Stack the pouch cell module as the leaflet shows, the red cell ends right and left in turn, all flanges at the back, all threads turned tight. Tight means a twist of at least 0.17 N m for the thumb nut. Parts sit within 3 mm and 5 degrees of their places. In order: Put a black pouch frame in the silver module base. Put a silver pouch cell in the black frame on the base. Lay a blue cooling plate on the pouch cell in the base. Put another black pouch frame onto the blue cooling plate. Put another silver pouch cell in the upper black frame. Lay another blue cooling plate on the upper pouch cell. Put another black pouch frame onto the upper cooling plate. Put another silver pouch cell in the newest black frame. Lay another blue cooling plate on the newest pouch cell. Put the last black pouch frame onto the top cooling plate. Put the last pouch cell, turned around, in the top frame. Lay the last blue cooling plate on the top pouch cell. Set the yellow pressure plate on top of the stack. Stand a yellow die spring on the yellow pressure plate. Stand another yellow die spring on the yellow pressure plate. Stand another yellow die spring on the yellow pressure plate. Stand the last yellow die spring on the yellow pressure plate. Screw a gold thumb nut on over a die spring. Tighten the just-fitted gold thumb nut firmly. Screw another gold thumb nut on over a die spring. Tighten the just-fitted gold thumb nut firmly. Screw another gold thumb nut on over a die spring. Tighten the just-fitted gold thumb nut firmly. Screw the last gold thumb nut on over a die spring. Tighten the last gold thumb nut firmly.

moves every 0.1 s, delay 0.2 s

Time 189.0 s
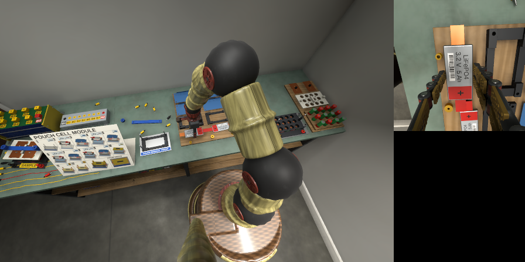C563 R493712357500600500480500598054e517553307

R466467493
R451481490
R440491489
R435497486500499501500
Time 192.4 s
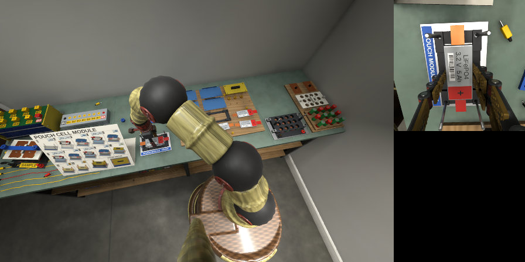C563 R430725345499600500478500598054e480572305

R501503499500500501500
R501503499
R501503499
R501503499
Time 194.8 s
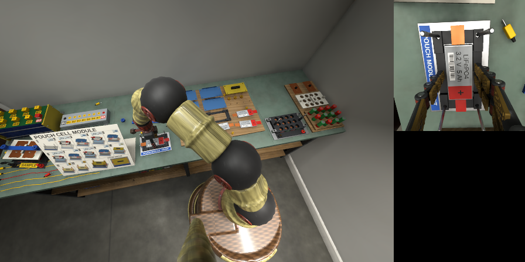C563 R430726345498600499478500598061e481572304

R502450501
R505449503500500500539
R512457511
R521470521
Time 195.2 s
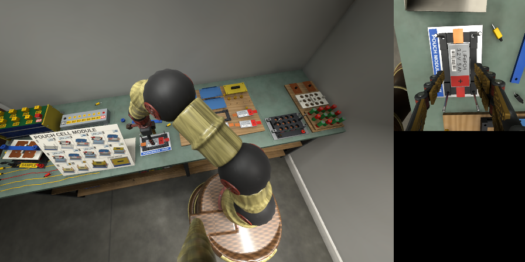C563 R430709346497600499479500598061e488561299

R531484534
R539494543
R545499547
R547499549
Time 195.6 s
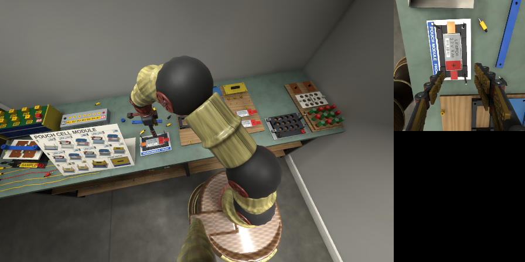C563 R440698357497600499479500598065e496557304

R548498550
R548498550
R548498550
R548499551501501499500
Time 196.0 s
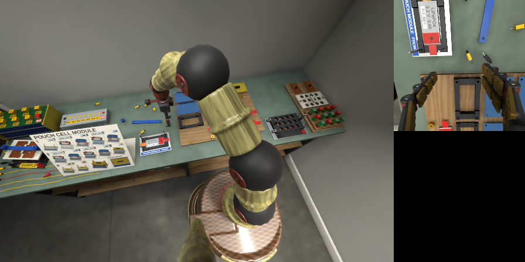C563 R459698377497600498478501598098e505559314

R548500551
R548502551
R548506550
R547510549
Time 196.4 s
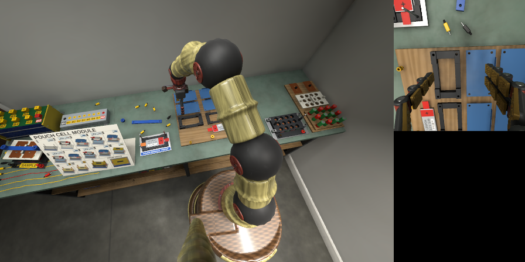C563 R478699398497600498479501598100e514565325

R546515548
R545518549
R545522548502500499500
R545523547502500498500
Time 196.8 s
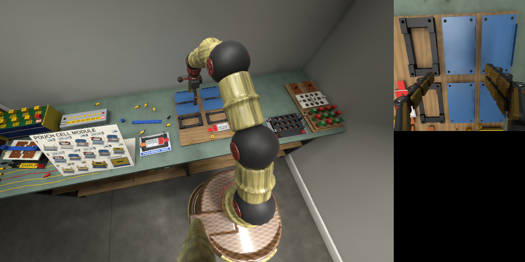C563 R497704419497600498479501598100e522576338

R543522544
R539520541
R533518534502501499500
R525515527
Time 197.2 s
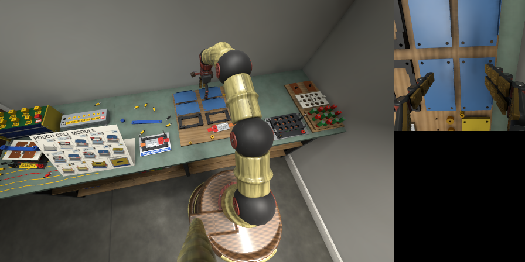C564 R515714438499600498479501598100e530593350

R515513515
R507511506
R502506500
R500501499
